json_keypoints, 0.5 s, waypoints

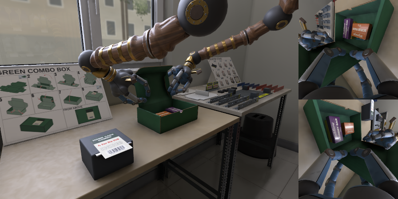R 667 -32 883, -7 80 -59, 79 41 46, 36, tips 0 -18 179, 21 -1 180, 0 38 179, -32 0 179. L 664 150 881, -6 -80 -60, -80 40 -46, 39, tips 0 20 179, 24 1 180, 0 -39 179, -34 0 179. Base. Camera 57 583 1067, 76 -59 -26, -62 -79 -1
{"right": {"points": [675.2, -128.6, 954.7, 644.9, -43.9, 870.5, 688.6, -21.1, 896.1], "thumb": [0.0, -17.5, 179.2], "index": [21.2, -0.6, 180.1], "middle": [0.2, 37.7, 179.3], "ring": [-32.4, -0.1, 179.3]}, "left": {"points": [671.1, 245.3, 953.3, 640.6, 161.4, 867.8, 687.7, 137.7, 894.8], "thumb": [0.0, 19.6, 178.9], "index": [24.5, 0.9, 179.7], "middle": [0.1, -39.2, 179.1], "ring": [-33.8, -0.1, 179.0]}, "base": [0.0, 0.0, 0.000]}

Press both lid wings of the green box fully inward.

{"right": {"points": [676.7, -128.0, 952.0, 650.9, -41.2, 870.1, 686.2, -22.8, 890.8], "thumb": [0.0, -6.1, 179.4], "index": [16.9, 0.4, 179.2], "middle": [0.6, 37.8, 179.2], "ring": [-32.5, -0.1, 179.3]}, "left": {"points": [672.3, 244.5, 950.6, 645.5, 158.8, 867.1, 685.4, 138.8, 889.9], "thumb": [0.0, 9.9, 179.1], "index": [13.2, -0.1, 178.7], "middle": [0.3, -39.2, 179.0], "ring": [-34.3, 0.2, 178.8]}}
